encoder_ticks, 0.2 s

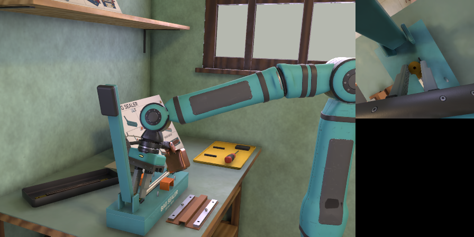R joints -36 -8 117 16 61 121, 462 361 888, 1 30 -95, 100 -2 0, 24. Camera -184 1004 1305, 61 -77 -21, -78 -63 3
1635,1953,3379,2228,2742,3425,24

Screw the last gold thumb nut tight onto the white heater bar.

1613,1934,3397,2172,2685,3694,0
